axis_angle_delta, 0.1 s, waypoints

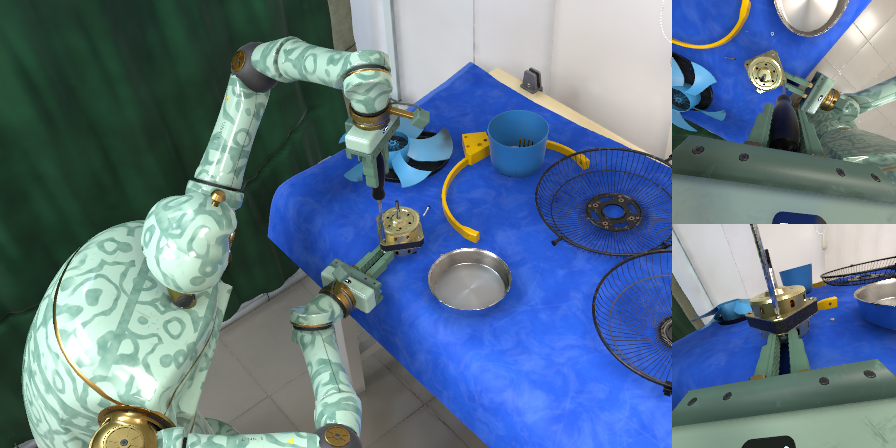R 523 287 22, 53 85 0, 85 -53 0, 13. L 528 291 228, -1 0 -100, -35 -94 0, 29. Camera 741 -851 1253, -18 69 -70, 98 14 -12

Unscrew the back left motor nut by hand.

right position: 0.0 0.0 0.0; rotation: 0.06 0.98 0.18 0.2
left position: 0.0 0.0 -0.2; rotation: 0.00 0.00 -1.00 39.0; gripper: 0.0
